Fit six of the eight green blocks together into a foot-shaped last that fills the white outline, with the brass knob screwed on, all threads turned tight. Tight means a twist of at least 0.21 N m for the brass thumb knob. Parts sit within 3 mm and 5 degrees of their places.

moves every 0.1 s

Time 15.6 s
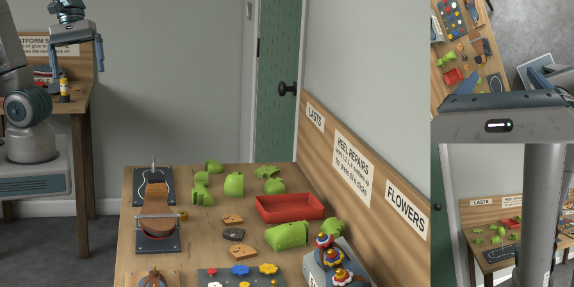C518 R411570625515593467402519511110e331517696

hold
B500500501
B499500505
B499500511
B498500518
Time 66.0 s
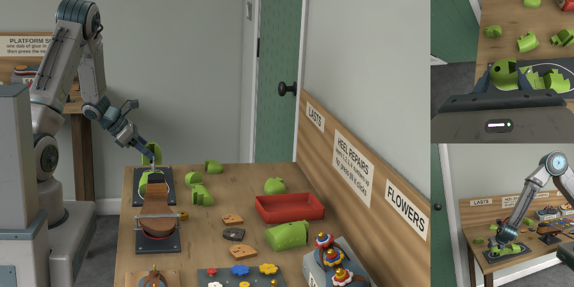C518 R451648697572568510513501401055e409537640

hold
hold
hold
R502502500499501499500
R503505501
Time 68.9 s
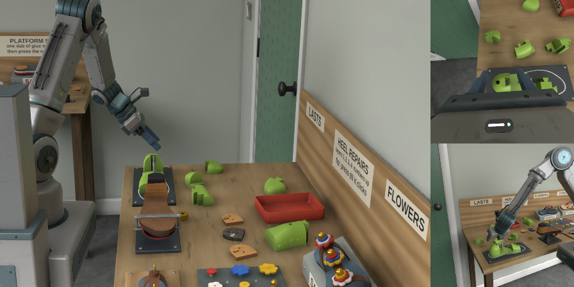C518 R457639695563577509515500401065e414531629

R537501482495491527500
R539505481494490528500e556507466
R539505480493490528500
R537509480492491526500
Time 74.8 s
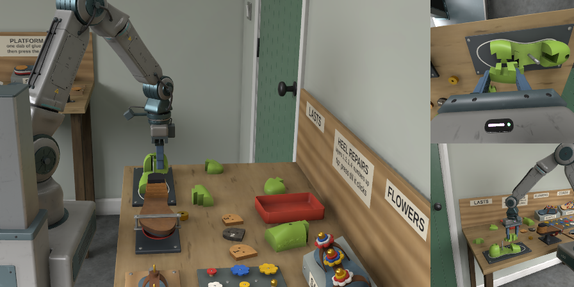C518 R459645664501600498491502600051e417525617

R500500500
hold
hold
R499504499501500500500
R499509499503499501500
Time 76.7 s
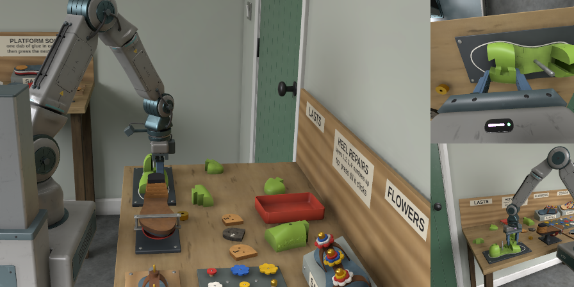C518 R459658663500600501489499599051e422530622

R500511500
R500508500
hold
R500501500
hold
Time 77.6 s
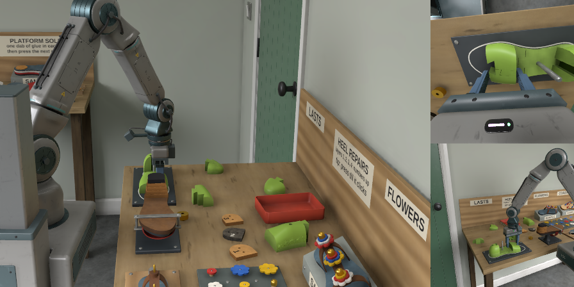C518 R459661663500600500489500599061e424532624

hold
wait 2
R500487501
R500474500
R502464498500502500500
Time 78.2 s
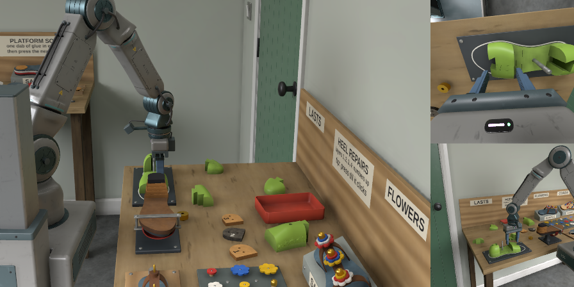C518 R459653663500600501489499599061e421529621

R506461494500506501519
R515468486500515504500
R524479478500524507500
R529490474501529509500
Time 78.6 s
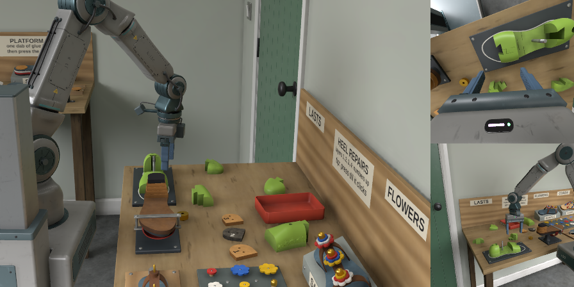C518 R466641656494600502516499599080e419525614

R530497472502531509500
R531500471503531509500e522505488
R532500472504531508500e522505486
R532500473505532507500
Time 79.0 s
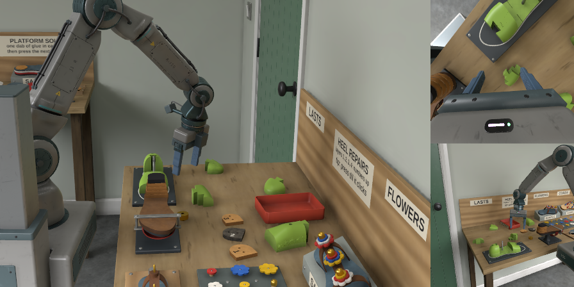C518 R480641644484598512559499581080e428526609

R533499473506532507500
R533499473507532506500
R534500473507532505500
R534499473508531504500
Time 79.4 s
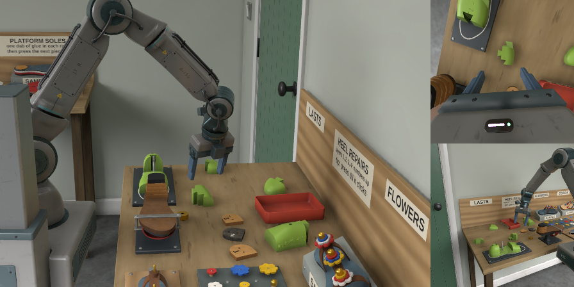C518 R494641633486594530590500544080e436529603

R535499473508531503500
R536499473509532502500
R536499473509532501500
R536499472509532500500
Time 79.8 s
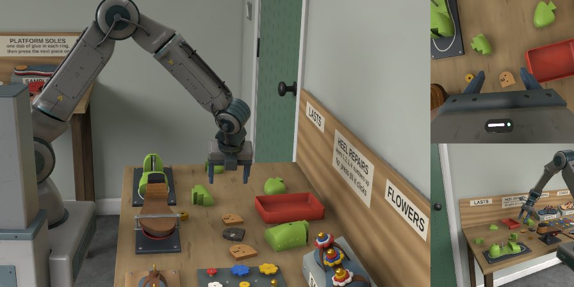C518 R510640621501589546600500498080e442531596

R537500472509532499500
R537499471509531498500
R537498470509531497500
R538498470508532495500
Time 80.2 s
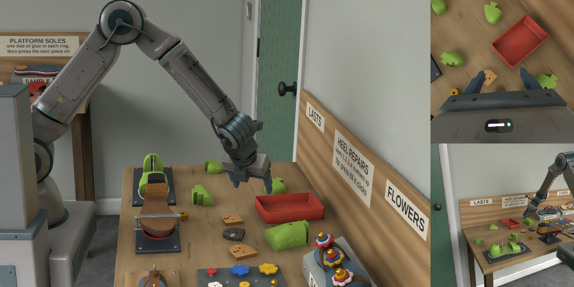C518 R526639608527582551588500453080e446532589

R538499469507532494500
R538499469507532494500
R537499469506531493500
R535503470505529493500
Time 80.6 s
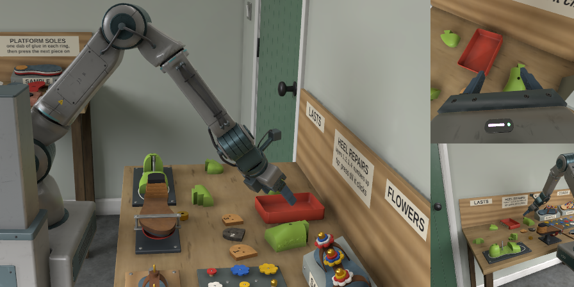C518 R542639595556573539557500418080e448534585

R530509473504526493500
R521515481502518495500
R511518489500510497500
R505512496500505498500
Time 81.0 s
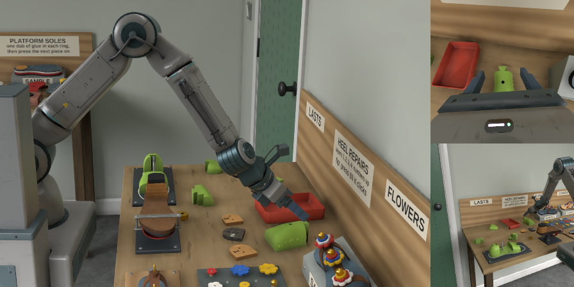C518 R550646587568569526536500407080e454539585

R501505500
R500501502
R500500501
hold
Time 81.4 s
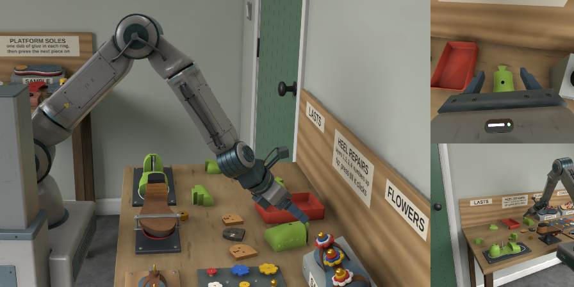C518 R550646587569568526535500407080e455540586

hold
R499512500499500500500
R499525500498500501500
R499534500
R499533500e518521505
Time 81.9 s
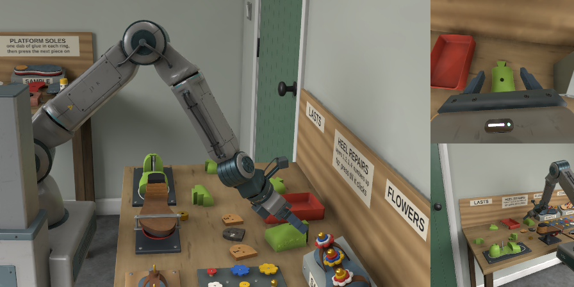C518 R550655587568569525535499407080e460545589

R499527500
R500518500
R500508500
hold
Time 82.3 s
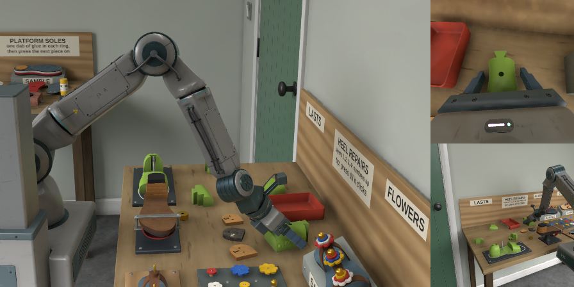C518 R550664587568569525536499407080e464550590

hold
R500499500500500500465
R500500500
hold
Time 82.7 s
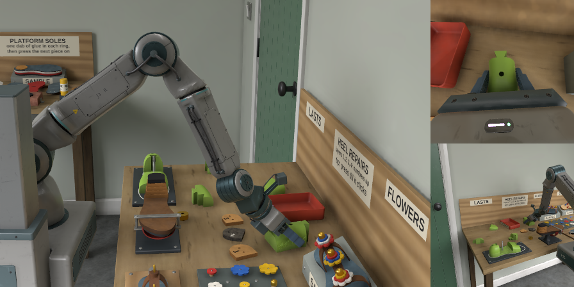C518 R550663587568569525536499407058e464550590

hold
hold
hold
R500489500
R500476500
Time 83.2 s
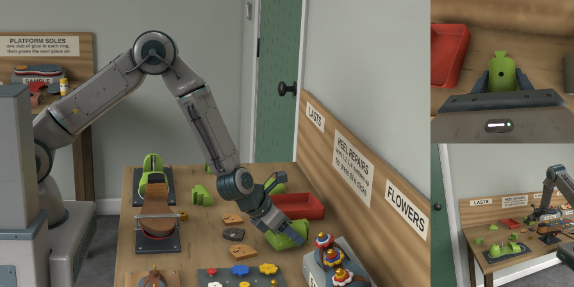C518 R550661587568569525535499407058e463549589

R499460502
R495453505500499500500
R487454515500495500500
R477462525501490500500
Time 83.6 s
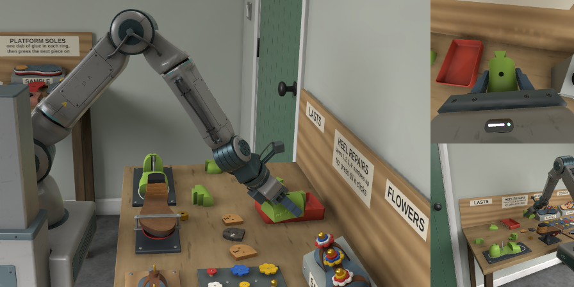C518 R546642592567569528540499408058e452537586

R468475534501486500500
R462486540500484500500
R460493544500483500500
R459497545501483500500
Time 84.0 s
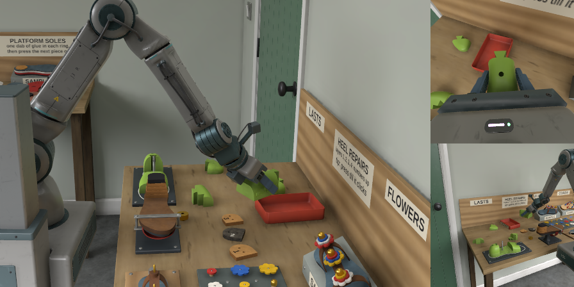C518 R530637609559569543560499420058e441529587

R458498544501483500500
R457498544501482500500
R457498544501482500500
R458498543500483500500
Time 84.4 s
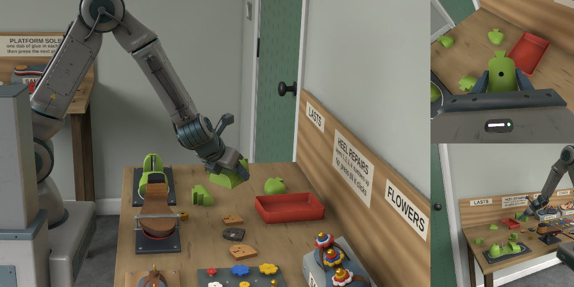C518 R512636627546568557578499438058e434525590

R458498543500483500500e488494503
R457498543501483501500
R457498542501483501500
R457498543500482500500
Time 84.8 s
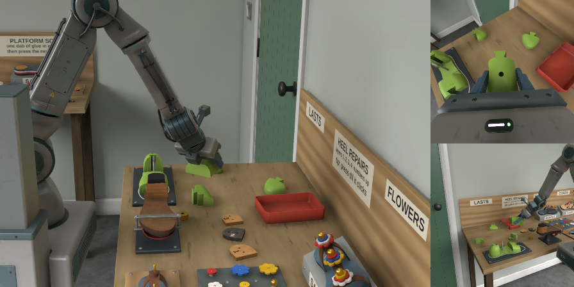C518 R493635646530568567591500460058e429523592

R457498542500482500500
R458497541501483500500
R458497541501483500500
R457498541500483500500
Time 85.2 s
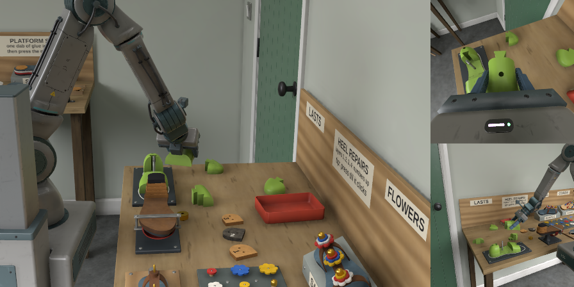C518 R475635664512568573599499484058e426522597

R457498541500483501500
R458498541501483501500
R460499538501484500500
R464503533500486500500
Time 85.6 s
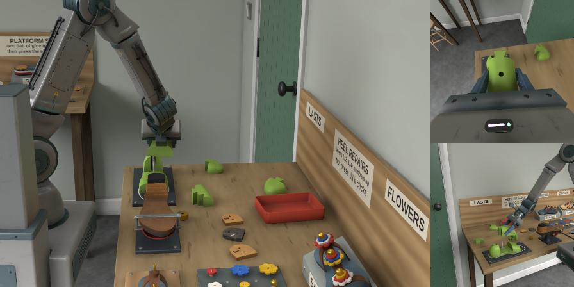C518 R457634681494568573600500509058e424523603

R475510523500491500500
R487515512500495501500
R495511504
R499505501
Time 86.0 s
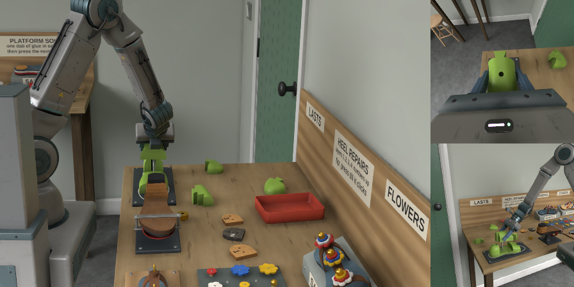C518 R452639686488568573599501516058e427526608

hold
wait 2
R500499499
hold
hold
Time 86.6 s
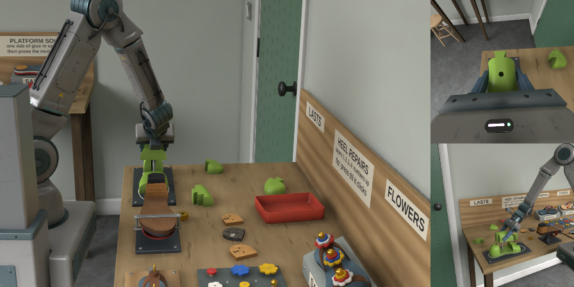C518 R452639686488568573599501515058e428526608

R501502500499500498500
R501505501
R501507501499501498500
R501509500499501499500
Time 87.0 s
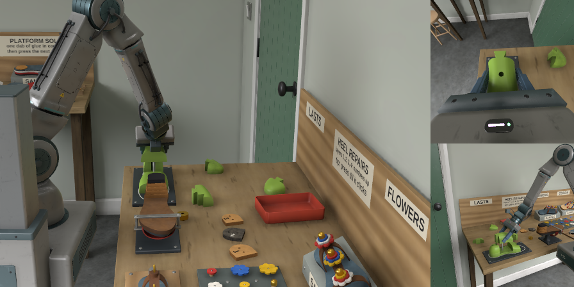C518 R453642686491569572599498515058e428527609

R500510499e509505502
R500510499
R500507499
R500504499
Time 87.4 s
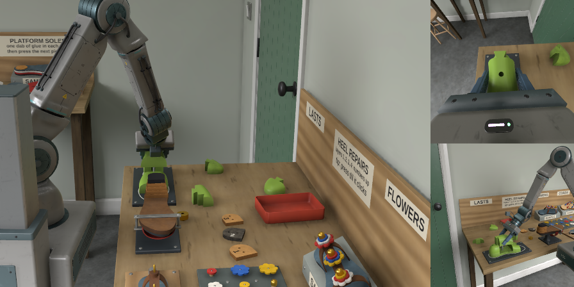C518 R452646686491569572599498515058e432529610

hold
hold
hold
R500506500
R500513500
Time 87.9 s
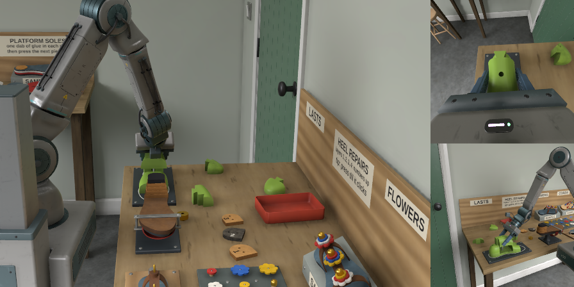C518 R452648686491569572599498515058e432529611

R500518500499501500500
R500520500
R500519500
R501515500
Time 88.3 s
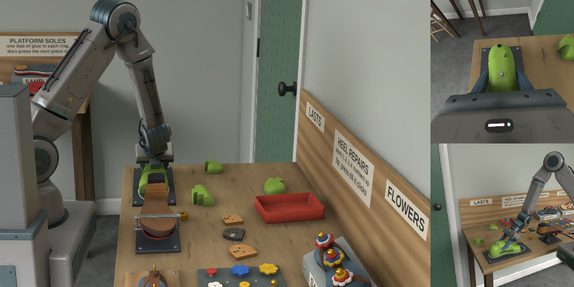C518 R452656687491570571599498514058e437534616

R501508500
R501504500
hold
hold
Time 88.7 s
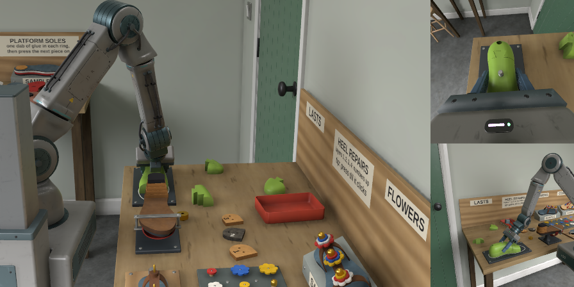C518 R453658687491569571599498514058e439536617

R500501500500500500510
hold
hold
hold
hold
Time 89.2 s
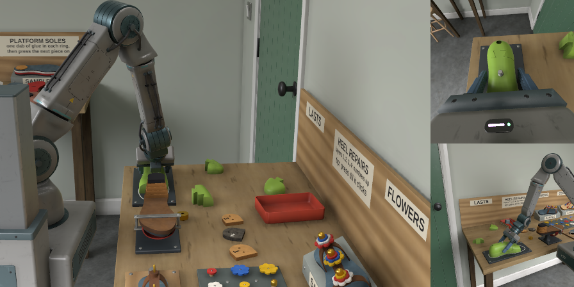C518 R453658687491569571599498514068e439536617

hold
R500488500
R500475500
R500463500
R500457501500499500500
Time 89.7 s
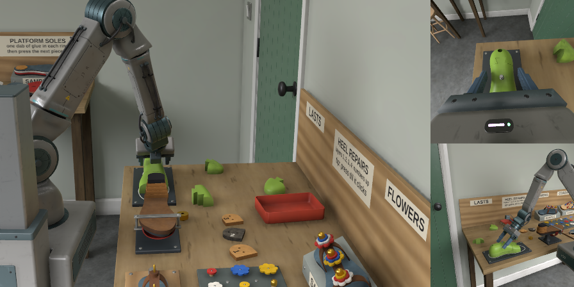C518 R453649686491569571599498514068e433530612

R502460502499494499500
R503469503498486499534
R506483505496474499500
R508495506494465498500
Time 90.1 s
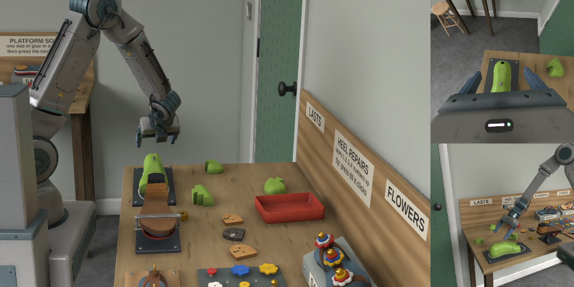C518 R454635688477572566594497535102e428526608

R509502505493460496500
R510503503493459495500
R511503502494459494500
R512504503495459494500
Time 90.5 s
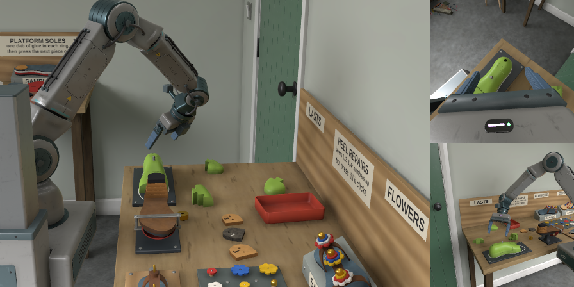C518 R458636689451580536557498582102e437536619

R513504504497459493500
R514503504498459493500
R515502504499459493500
R517502505500459492500
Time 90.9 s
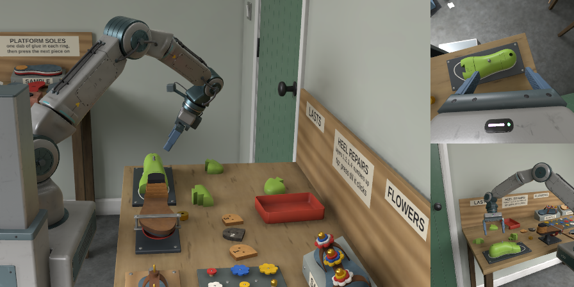C518 R464637691449586501499498600102e442548631

R517503506501460492500
R517502506502460493500
R518502507504459493500
R518502508505459494500
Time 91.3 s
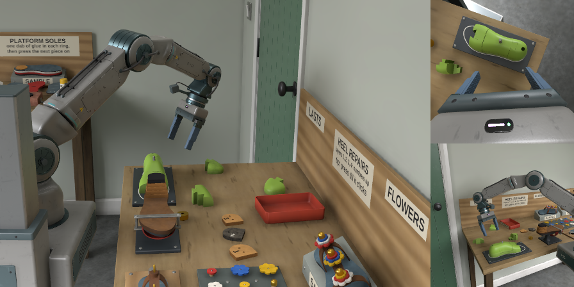C518 R472638694466591477442499581102e443557640

R518502508505459494500
R518502509506459495500e499504504
R518502510507459496500
R519502510507460497500
